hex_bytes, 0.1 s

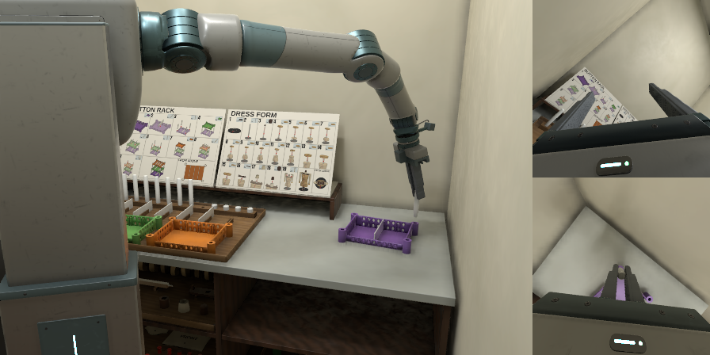R 476 486 1459, 27 96 6, 23 0 -97, 15. L -585 277 1451, 37 -37 85, 38 -78 -50, 128. Base. Camera 624, 0 28 96, 100 0 0

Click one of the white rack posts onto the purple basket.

7F2805829800800800FFF800800800800800800000800800800
